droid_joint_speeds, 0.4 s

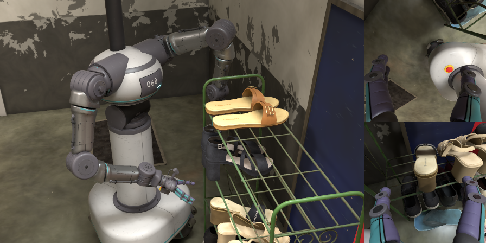R joints 3 28 116 93 -60 27 -3, 277 -25 418, 77 47 -42, 52 -85 0, 83, tips 0 -50 96, 8 49 97, -8 49 97. L joints 116 7 -11 128 -31 14 110, 220 240 504, 0 0 -100, 0 -100 0, 83, tips 0 50 96, 8 -49 97, -8 -49 97. Torso joints 32. Camera 981 -1048 1371, -51 71 -48, 82 57 -3

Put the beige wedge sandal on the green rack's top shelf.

[0.01, 0.02, -0.01, 0.04, 0.04, 0.02, -0.03, 0.00, 0.000, 0.000, 0.000, 0.000, 0.000, 0.000, 0.000, 0.000, 0.000, 0.03, 0.00, 0.00, 0.02, -0.01, -0.02, 0.00, 0.00, 0.000, 0.000, 0.000, 0.000, 0.000, 0.000, 0.000, 0.000, 0.000, -0.042]
